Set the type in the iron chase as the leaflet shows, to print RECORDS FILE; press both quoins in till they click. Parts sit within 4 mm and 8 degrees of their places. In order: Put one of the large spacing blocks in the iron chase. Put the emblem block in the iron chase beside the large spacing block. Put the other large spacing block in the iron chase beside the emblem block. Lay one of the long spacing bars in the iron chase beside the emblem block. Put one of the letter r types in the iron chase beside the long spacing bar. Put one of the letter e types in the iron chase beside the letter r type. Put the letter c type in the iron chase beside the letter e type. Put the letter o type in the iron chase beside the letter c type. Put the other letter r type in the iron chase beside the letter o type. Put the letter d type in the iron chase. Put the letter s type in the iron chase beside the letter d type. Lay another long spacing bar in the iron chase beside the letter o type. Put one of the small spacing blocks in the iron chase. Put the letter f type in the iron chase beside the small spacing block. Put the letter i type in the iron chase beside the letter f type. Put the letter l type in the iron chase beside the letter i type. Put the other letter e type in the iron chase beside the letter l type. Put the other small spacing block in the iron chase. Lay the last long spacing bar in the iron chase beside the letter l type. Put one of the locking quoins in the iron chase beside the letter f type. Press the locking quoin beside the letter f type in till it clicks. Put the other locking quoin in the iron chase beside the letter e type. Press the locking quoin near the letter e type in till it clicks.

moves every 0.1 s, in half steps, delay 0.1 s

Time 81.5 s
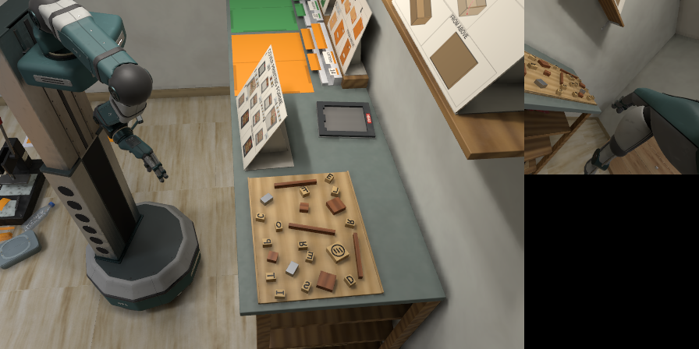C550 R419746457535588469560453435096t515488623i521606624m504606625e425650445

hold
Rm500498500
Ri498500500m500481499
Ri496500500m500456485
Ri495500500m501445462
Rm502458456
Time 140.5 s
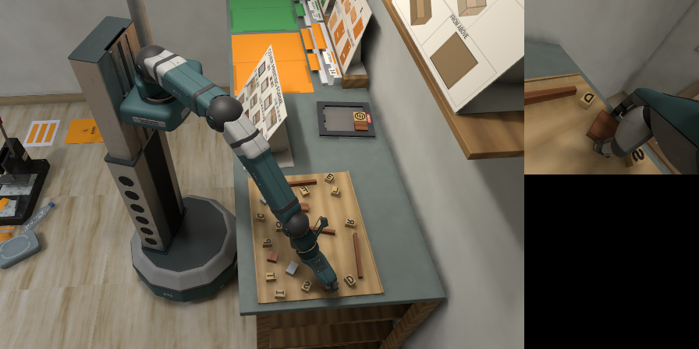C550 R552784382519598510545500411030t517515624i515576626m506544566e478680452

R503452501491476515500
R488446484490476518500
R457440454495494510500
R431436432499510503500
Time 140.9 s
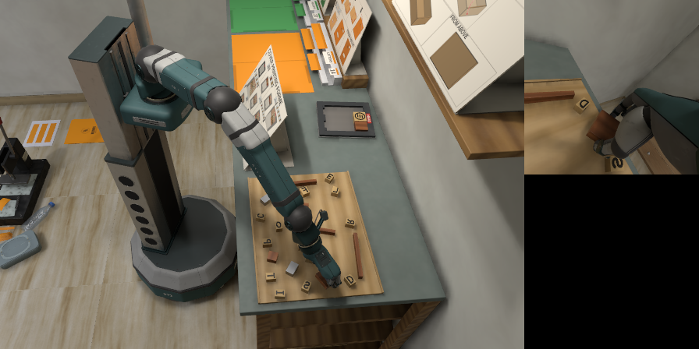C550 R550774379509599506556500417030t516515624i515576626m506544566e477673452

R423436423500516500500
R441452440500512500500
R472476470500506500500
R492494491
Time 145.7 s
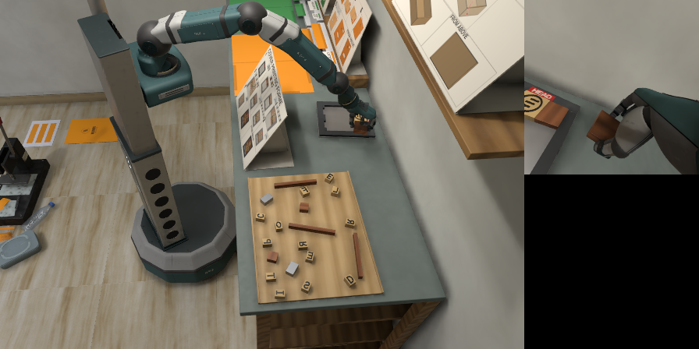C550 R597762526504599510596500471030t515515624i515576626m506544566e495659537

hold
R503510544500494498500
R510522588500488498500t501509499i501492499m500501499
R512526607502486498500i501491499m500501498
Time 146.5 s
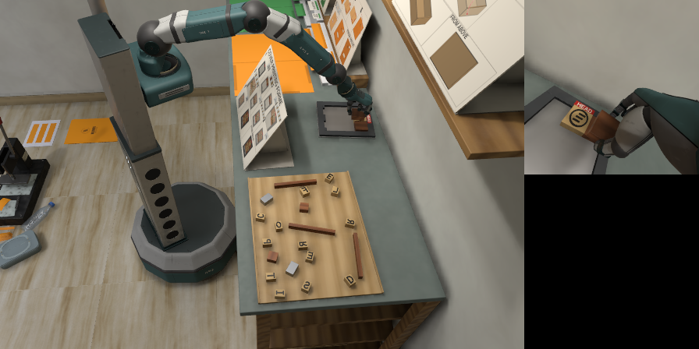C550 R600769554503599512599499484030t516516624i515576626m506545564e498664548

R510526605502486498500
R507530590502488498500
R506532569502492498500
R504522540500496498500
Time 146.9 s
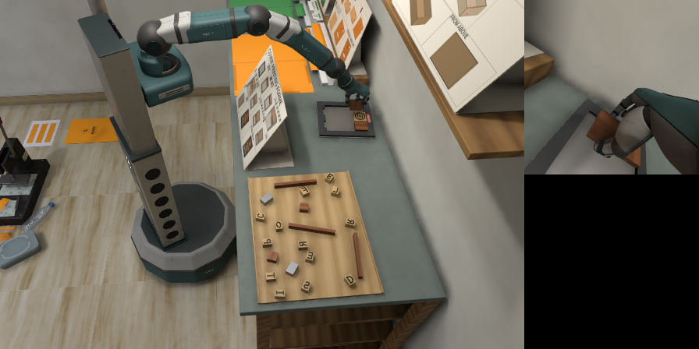C550 R602775575503599513600498493030t516515624i515576625m506545563e499673558

R501508515
hold
R498500502500500500500
R500500502
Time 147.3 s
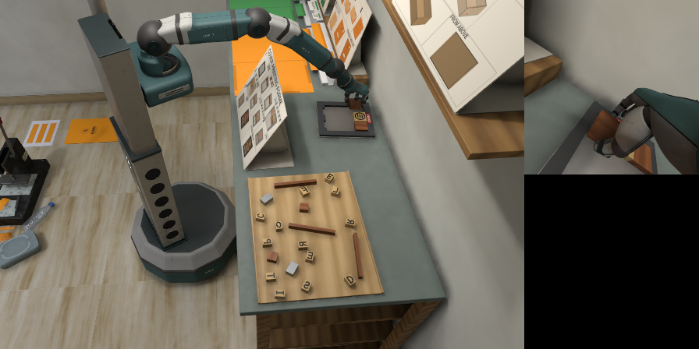C550 R602777578503599514600498494030t516515624i515576625m506545563e499676560

hold
hold
hold
R500504498
R503508497
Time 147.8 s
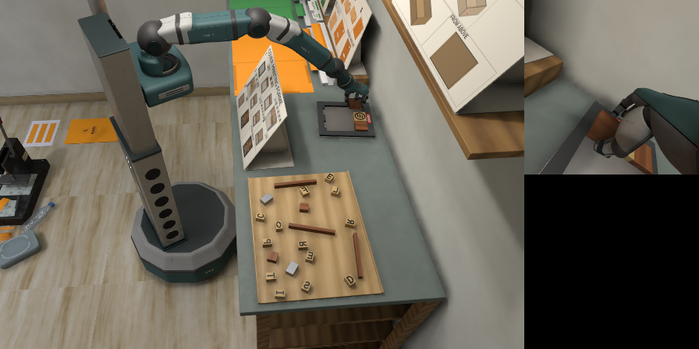C550 R602777578503599514600498494030t516515624i515576625m506545563e499676560

R503518497
R500524498
R501518496
R499508494
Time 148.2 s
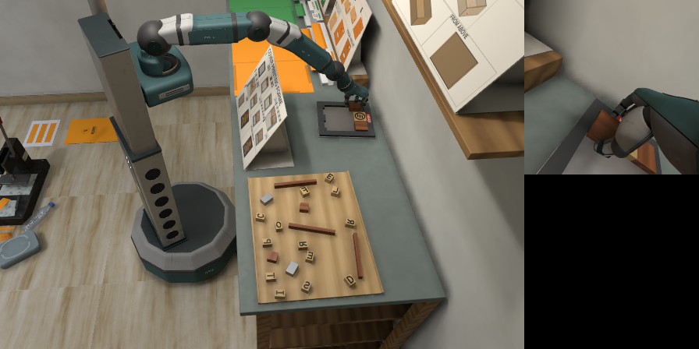C550 R603781577503599513600498494030t516515624i515576625m506545563e500680560

R499500494500500500500
R501502496
R500508498
R500512498
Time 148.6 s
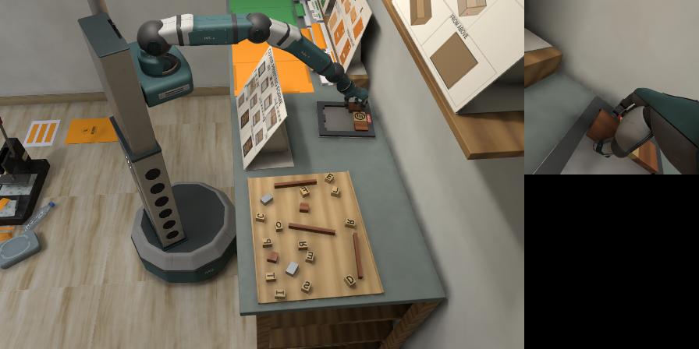C550 R603782577503599513600498494030t517515625i516575625m506545563e500681559

R498514500
R498514500
hold
R500502498
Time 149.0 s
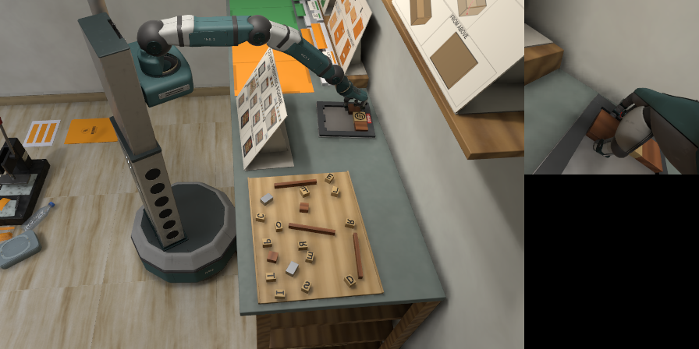C550 R602785577503599513600498494030t517515625i516575625m506545563e500683560

hold
hold
Rt499505500i500495500
Rt499500500i500500501
Rt500498500i500502500
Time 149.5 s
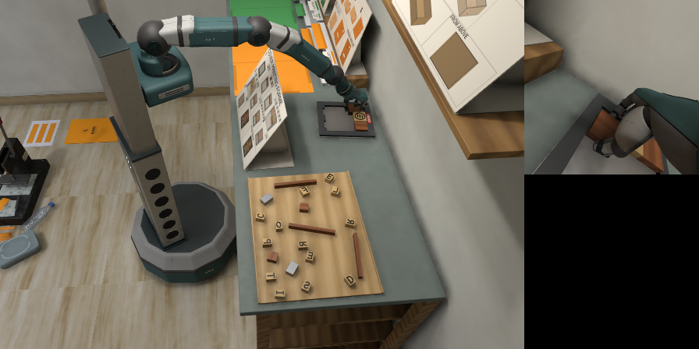C550 R602785577503599513600498494030t517515625i516576626m506545563e500684559

Rt500496500i500504500
Ri500503499
Rt500498500m500500501
Rt499500500i500502500m500499505
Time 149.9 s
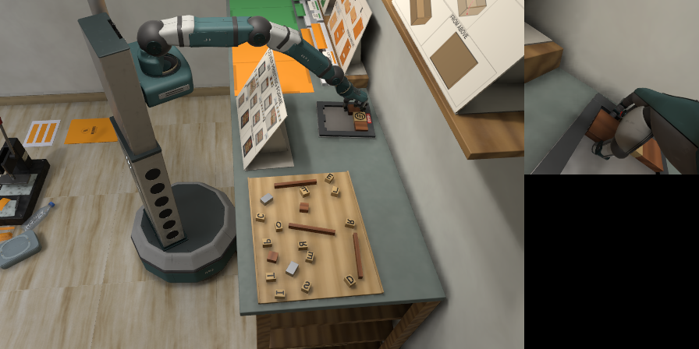C550 R602785576503599513600498494036t517511625i516580625m506545563e500684559

Rm500498507
Rm500499507
R498500500t499501500m500500506
hold
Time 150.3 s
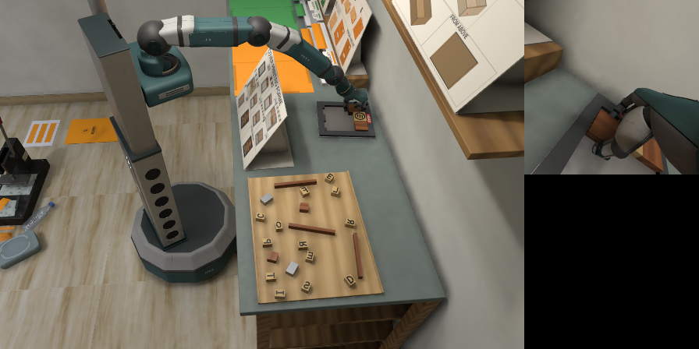C550 R602785577503599513600498494035t516512625i515581626m506543571e500684559

hold
R498498502500500492500
R495494503501498478500m500500501
R495490505501496466500
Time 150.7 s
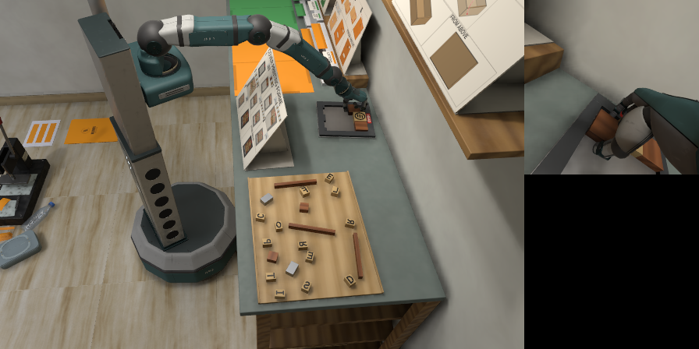C550 R602785577508599513600493495035t515512625i515581626m506543574e500682559

R493490505502496462500
R499494504501498469500
R512496501
R521500498
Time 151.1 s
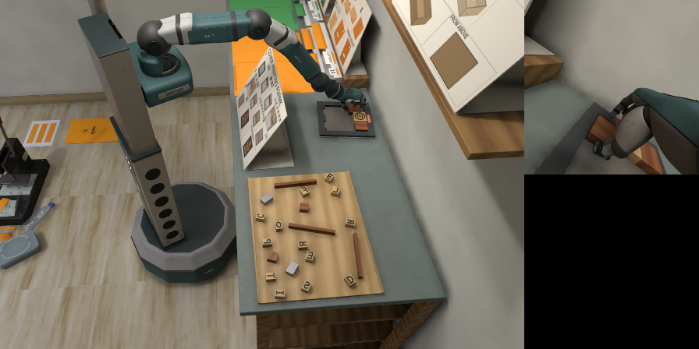C550 R603783577530594515595470497035t515512625i515581626m506543574e499678560

R523500499
R516500499
R508498500
hold
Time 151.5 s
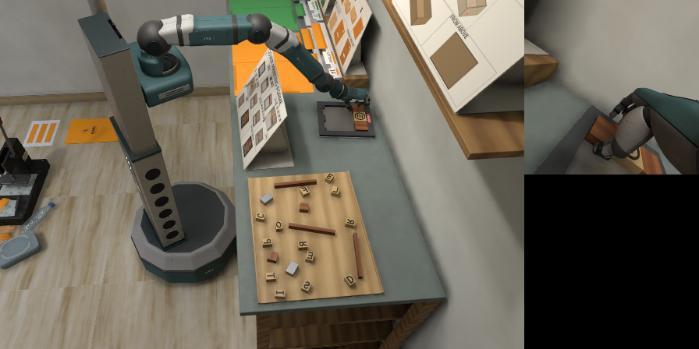C550 R607782577530594514595470496036t515511625i515581626m506543574e500681560

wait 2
R496498499t500502499
R490492500
R486472499500500502500
R483450492498500508500
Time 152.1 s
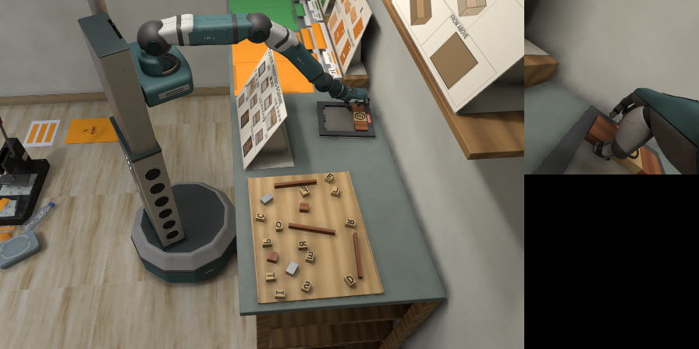C550 R606782577530594514595470496034t515513624i515581626m506543574e500680560

R464444468492502535500t500499501
R446454447490502557500
R460470459492502545500
hold
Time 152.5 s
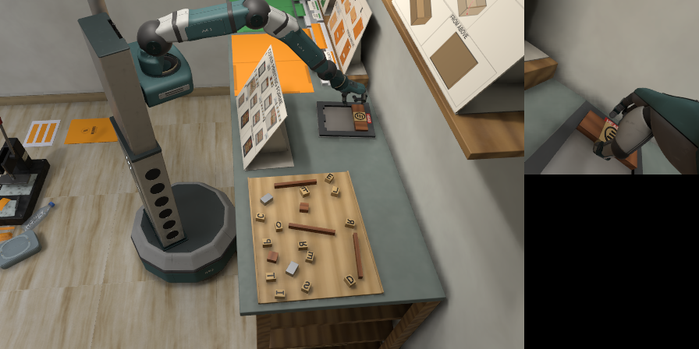C550 R598772571509599510600491496035t515512625i515581626m506543574e498665557

R498500498
hold
hold
hold
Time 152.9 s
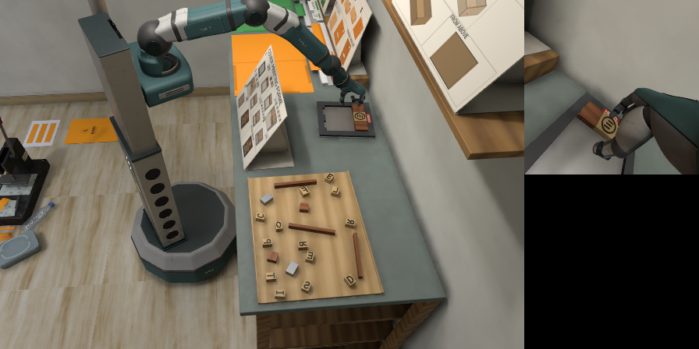C550 R595770569501600509600500496035t515512625i515581626m506543574e497663556

R501452469500504500500
R503404439500510500500
R504380425500512500500
R503390431500510502500
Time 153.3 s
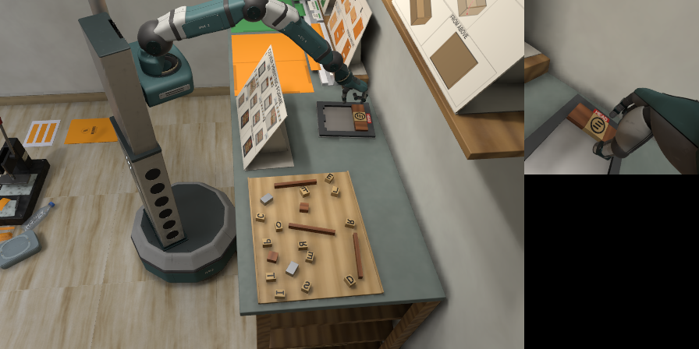C550 R596761563501600509600500493035t515512625i515581626m506543574e495656553

R503432456500506502500
hold
R501498496500500500500
hold
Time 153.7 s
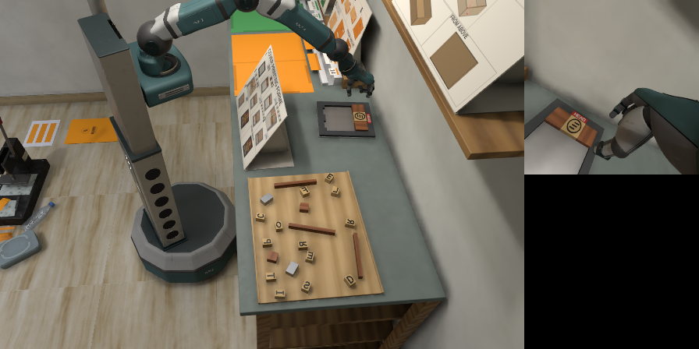C550 R596746553501600509599500488035t515512625i515581626m506543574e492647549

B499500499
B493500494
B482500484
B469501475
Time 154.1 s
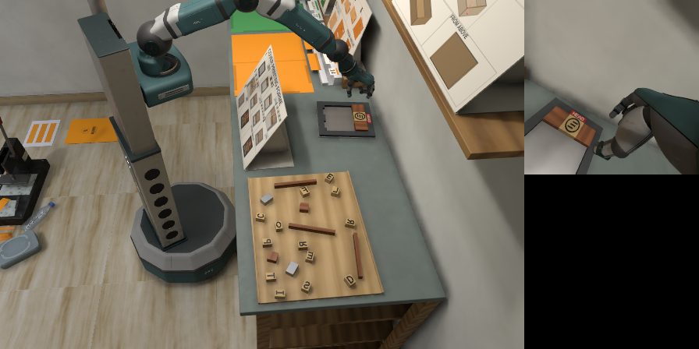C550 R596746550501600508599500486035t515512625i515581626m506543574e491647547

R495496495 B457501469
B448501462
B442501455
B438502448
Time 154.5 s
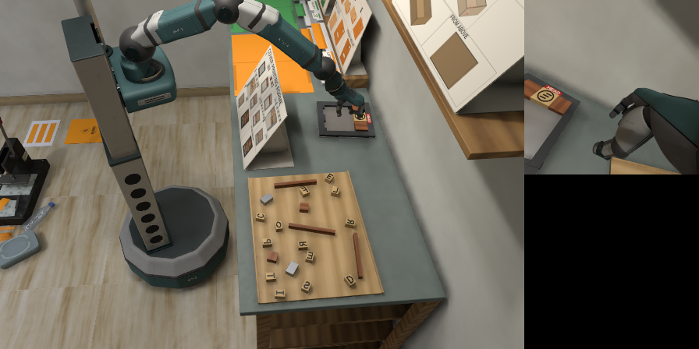C550 R580746519502600508597500475035t515512625i515581626m506543574e475647529

R498498498 B437502446
B440501448
R500500502500500500500 B445501452
B453501457
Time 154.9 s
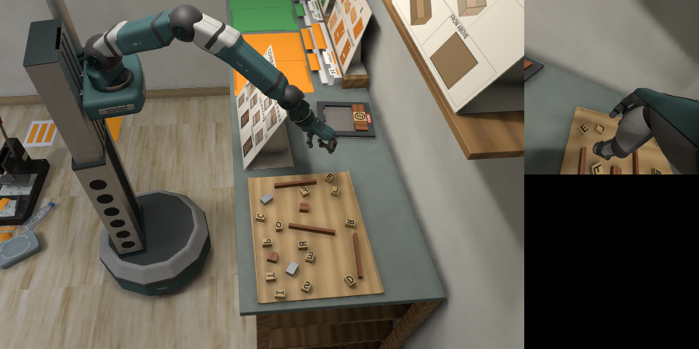C550 R549745479504600508591500459035t515512625i515581626m506543574e448647506

B463500466
R502500502 B476499478
B489499488
R505502503 B503499491
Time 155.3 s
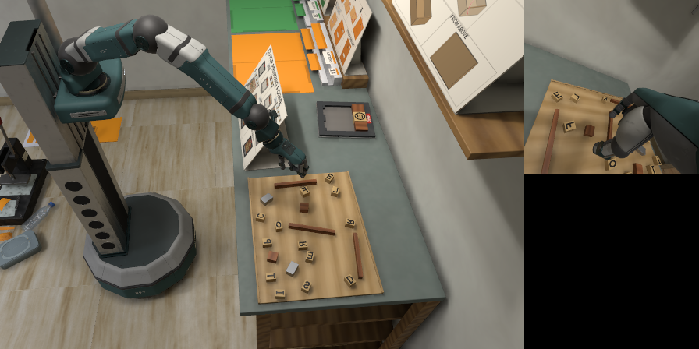C550 R527745457505600508587500450035t515512625i515581626m506543574e429647494

B517499484
B530498473
R504504497 B541498464
B551497459
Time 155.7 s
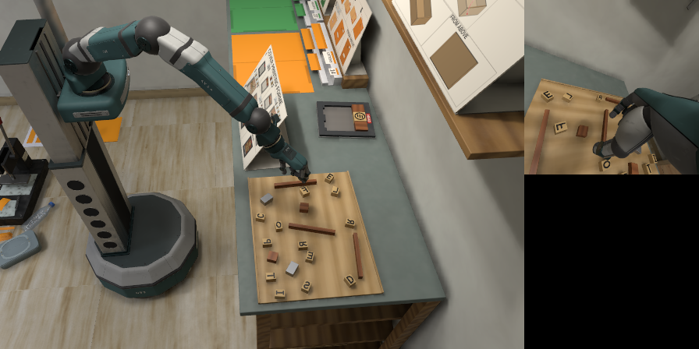C550 R530745450505600507584500446035t515512625i515581626m506543574e434647491

B558497453
R501502498 B562496450
B564496449
B563496452
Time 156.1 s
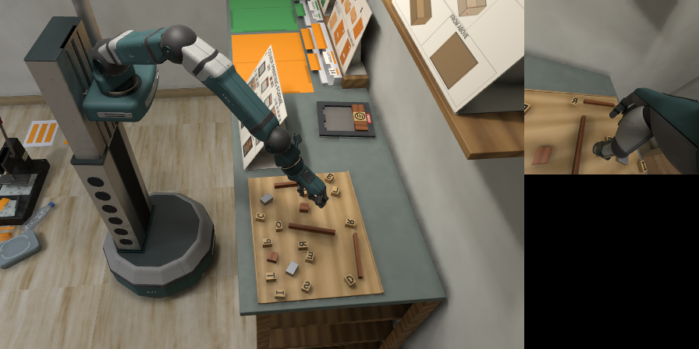C550 R542746426506600506576500435035t515512625i515581626m506543574e452647480

B558497457
B550497462
B540498469
B528498479
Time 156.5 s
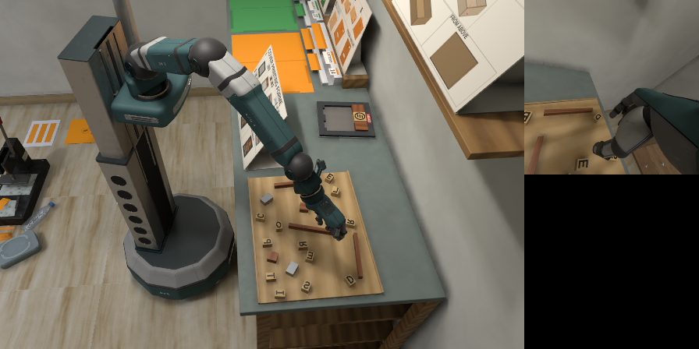C550 R552746400506600506566500425035t515512625i515581626m506543574e470647467

R499496503 B515499490
R499496505
R498496504
hold
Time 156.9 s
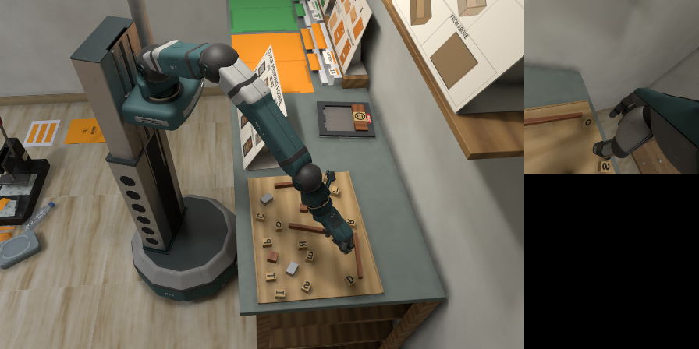C550 R555746393506600506564500423035t515512625i515581626m506543574e476647463

hold
hold
hold
hold
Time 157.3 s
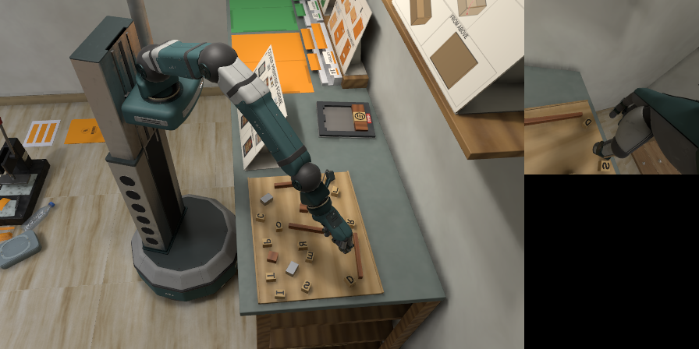C550 R555746393507600506563500423035t515512625i515581626m506543574e476647463

hold
hold
hold
R529530517488472512500t500511500i500488500 B500500500
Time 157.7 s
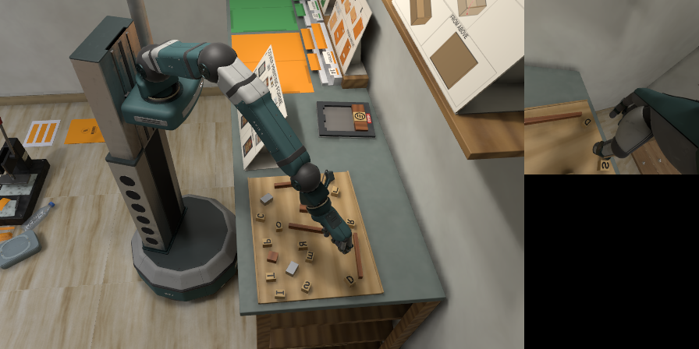C550 R554746393507600506563500423035t515512625i515581626m506543574e476647462

R559562535474444523500
R570580542468432524500t500512500i500488500
R569578544464434522500t500504500
R569580547460434515500t500505500i500496500
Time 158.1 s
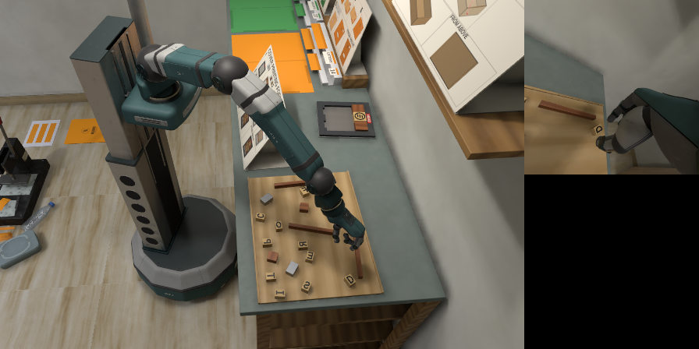C550 R565758399493599487588500453017t515524625i516569626m506543574e482657464

R569584547458438512500t500503499i500496499
R557584540465452507500t500508498i500492498m500500497
R539574530473468502500t500501500i499500500m500501500
R519544516486484499500m500500501
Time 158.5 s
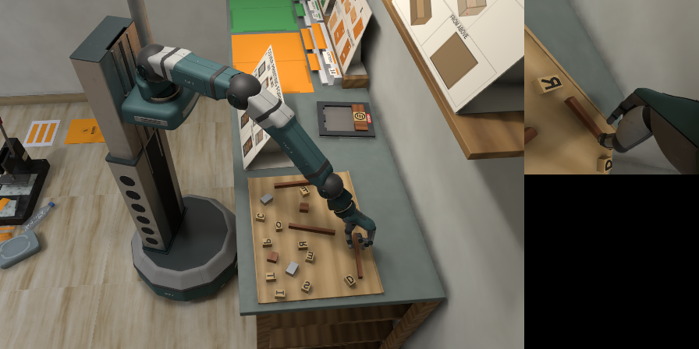C550 R578775407496591458600501491009t515529624i516562624m507543573e490674468

R506516506i500504501
Rt500499500
R501500502500500500500
hold
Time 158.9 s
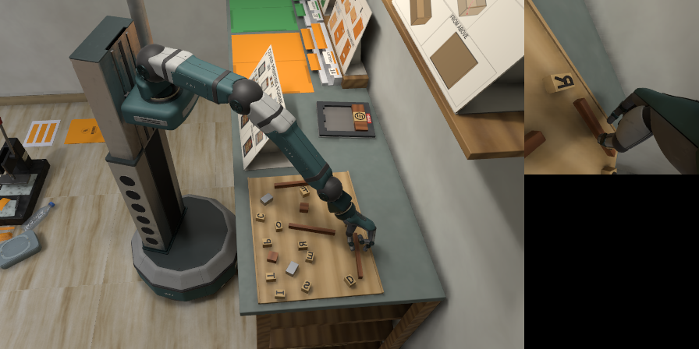C550 R580779408498589455600500496012t515527625i515566626m507543575e492679469

hold
hold
R500512496
R499524491497500499500
R500528488
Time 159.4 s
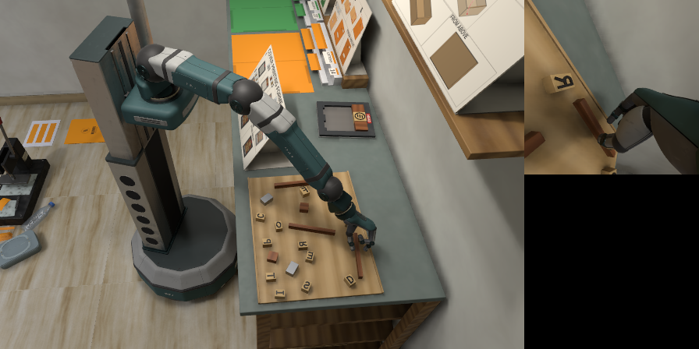C550 R580780407498589455600500496013t515527624i515566626m507543575e492680469

R501524490
R500516496
R499506498
hold
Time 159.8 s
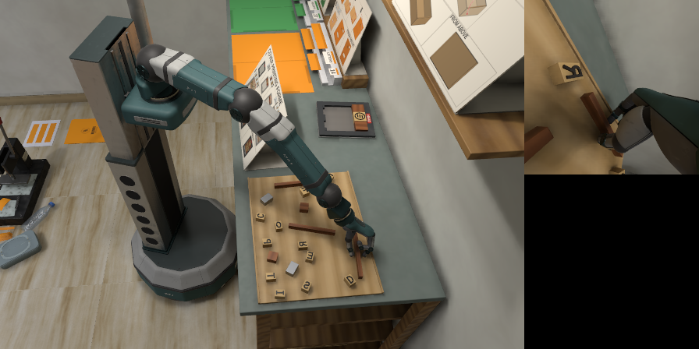C550 R580785406498589454600500496013t515527624i515566626m507543575e492686468

hold
Rt500506500i500495500
hold
Ri500494500
Rt500505500i500494500
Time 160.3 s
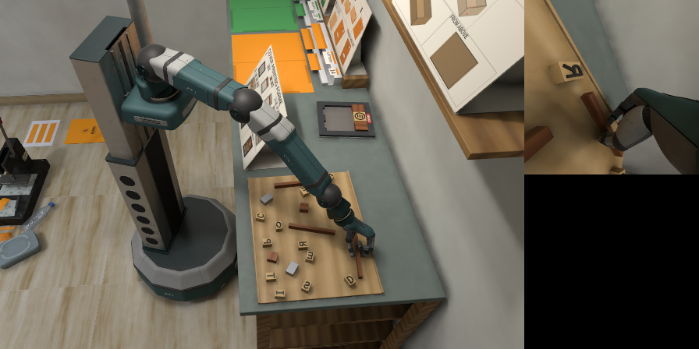C550 R580785405498589454600500496007t515531625i515563626m507543575e492686468

Rt500505500i501494500
Rt500505500i501494500
Rt500502499i501496499
Rt500505498i501494498m500500497
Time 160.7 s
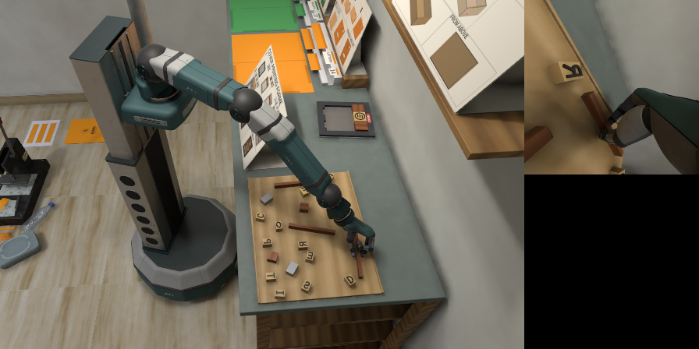C550 R580785405498589454600500496001t515534625i516558626m507543575e492686468

hold
Rt501508498i501493498m500500497
Rm500500497
hold
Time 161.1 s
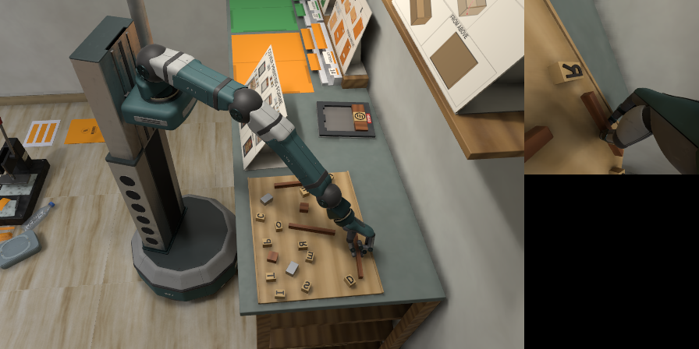C550 R580785405498589454600500496001t515534624i516557626m507543572e492686468

Rm500500497
R500498500
R500484500m500500497
R502468499
R500460500
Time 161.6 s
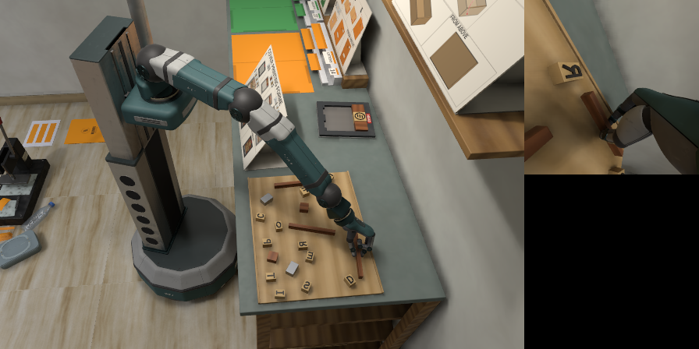C550 R580784405498589454600500496001t515535625i516558626m507543568e492685468

R492464502
R454478509500502500500
R417496518500504500500
R434520515
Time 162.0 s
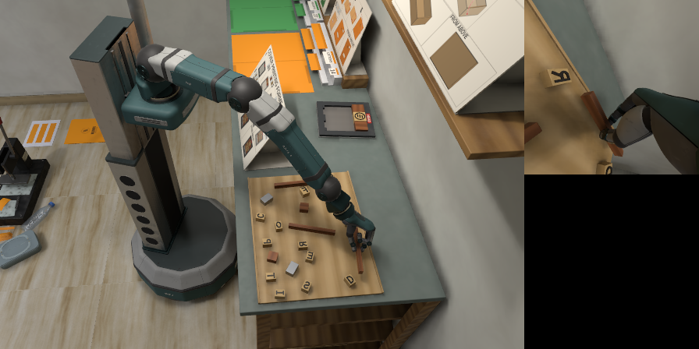C550 R576777406498588453600500495001t515535625i516558626m507543567e491674468

R474540504501502502500
R499542498
R501528497503502501500
R499512498517516497500
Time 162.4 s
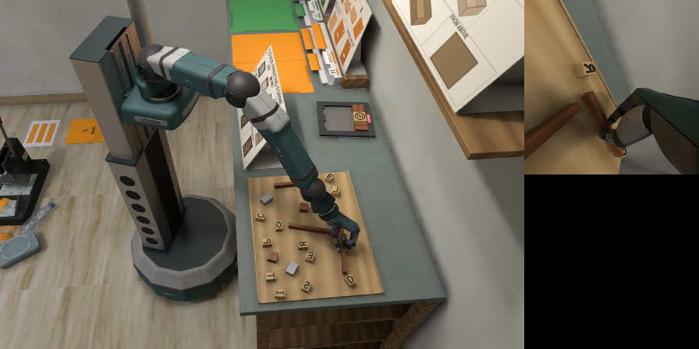C550 R568783408497589454600500493001t515535625i516558626m507543567e490672467

R501500495530532496500
R502498492535540493500
R500498493536544490500
R499498494532544487500
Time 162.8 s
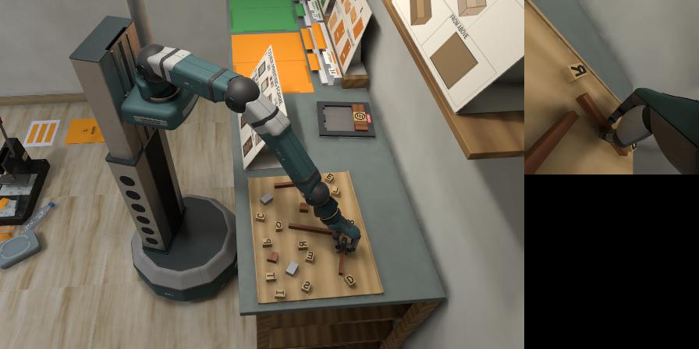C550 R568785408493596472597500474001t515535625i516558626m507543567e489675466

R499498494531544486500
R497500495527546483500
R497500495526546482500
R495500496524546478500
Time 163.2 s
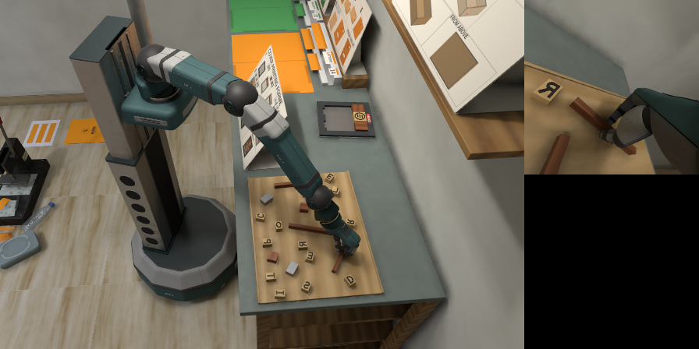C550 R568785407498600497582500443001t515535625i516558626m507543567e488677464

R495500496521542478500
R496500498512526486500
R499496498
R500484500
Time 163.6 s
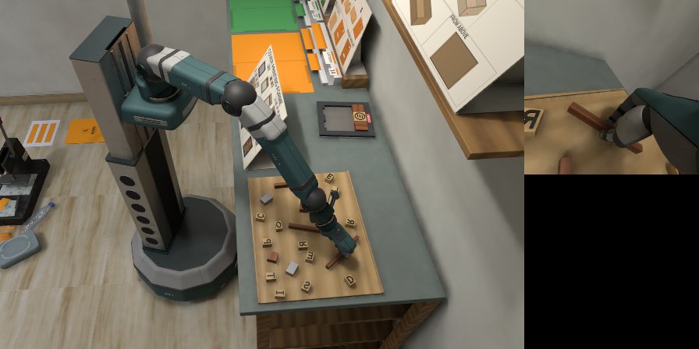C550 R567785407513599510563500423001t515535625i516558626m507543567e487676463

R500468500499496503500
R503456501490480511500
R505448504483466518500
R515420505492482510500
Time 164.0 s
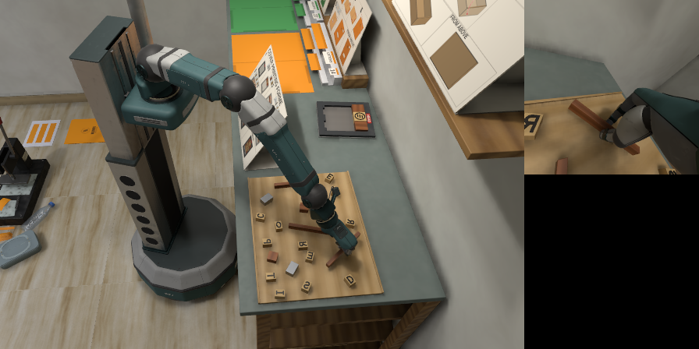C550 R567779407510599508567499426001t515535625i516558626m507543567e487671464

R524398504505506497500
R516426504509512495500
hold
R503500501
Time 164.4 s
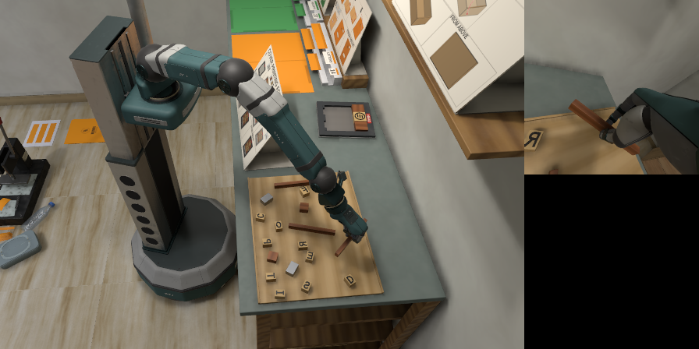C550 R571762408508599507570500429001t515535625i516558626m507543567e486660466

R502502499500500500500
R500492500
R498450501
R500406500
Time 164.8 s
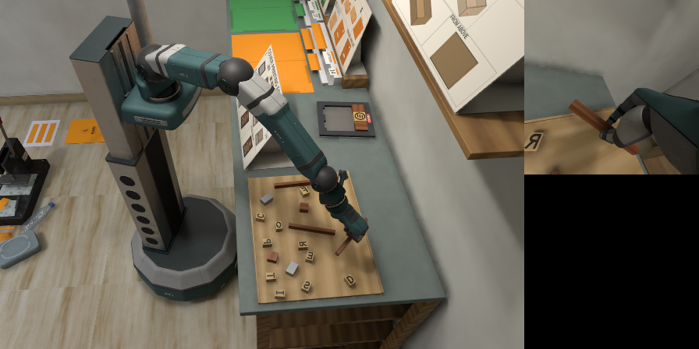C550 R571761408508599508570500429001t515535625i516558626m507543567e486660466

R500384500
R498392501
R500432500t502507499i501492498m500501500
hold
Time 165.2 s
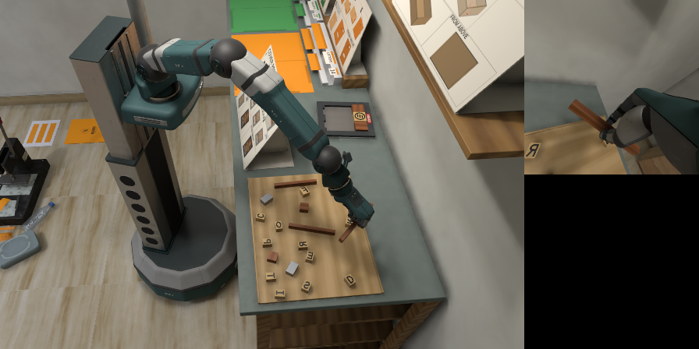C550 R571740408508599507570500429001t515535625i516558626m507543567e482647469

hold
hold
hold
R500498500 B495500501
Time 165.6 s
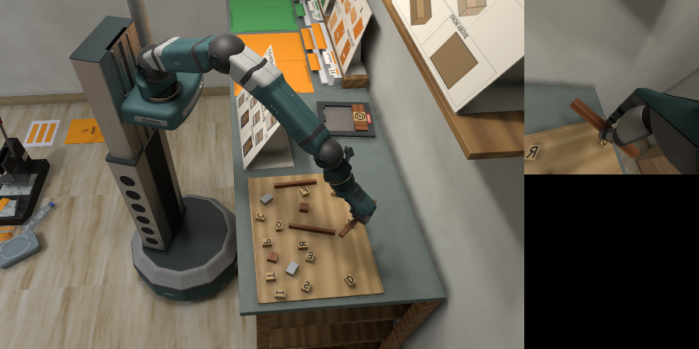C550 R571737408508599508570500429001t516535625i516557626m507544566e481645470

B485500502
B475500503
B465500504
B456500506
